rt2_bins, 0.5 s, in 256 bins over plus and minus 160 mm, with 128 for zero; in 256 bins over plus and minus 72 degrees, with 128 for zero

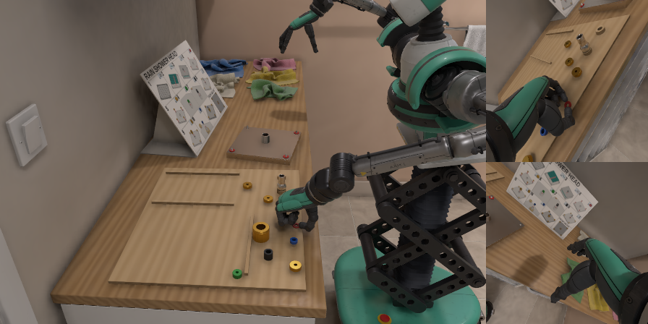R 399 -328 239, 0 0 -100, 100 0 0, 96, tips 15 -12 123, 21 106 124, 4 106 125, -13 107 122, -28 104 102. L 415 396 4, 0 -1 -100, -87 48 0, 5, tips 18 -32 106, 18 -60 108, 7 -44 68, -10 -40 60, -21 -39 55. Base. Camera 446 1185 625, 10 -87 -49, -100 -10 -3

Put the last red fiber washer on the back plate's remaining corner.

0 128 128 128 128 128 128 0 128 128 128 128 128 128 128 128 128 128 128 128 128 128 128 139 92 168 128 128 128 255 128 128 128 128 128 128 128 127 125 128 127 127 128 127 126 128 128 128
